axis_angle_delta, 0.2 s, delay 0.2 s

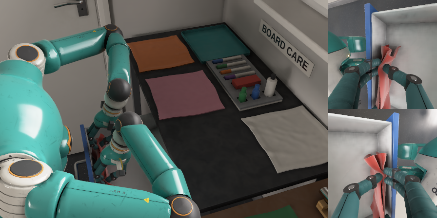R 255 -69 787, -39 1 -92, -92 -2 39, 2, tips 0 -8 142, 12 11 146, -12 11 145. L 257 86 786, -40 0 -92, 92 1 -40, 3, tips 0 9 143, 12 -11 146, -12 -12 146. Base. Camera 263 -681 1622, 21 70 -68, 96 -29 -1

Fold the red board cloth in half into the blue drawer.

right position: 1.9 -0.2 -0.5; rotation: -0.47 0.87 -0.10 1.2; gripper: 0.0; thumb: 0.0 1.6 -0.8; index: 0.0 -1.7 -0.8; middle: 0.0 -1.5 -0.7
left position: 1.9 0.2 -0.6; rotation: 0.17 0.97 0.17 0.9; gripper: 0.0; thumb: 0.0 -1.6 -0.8; index: 0.0 1.5 -0.7; middle: 0.0 1.6 -0.7
base: 0.0 0.0 0.0
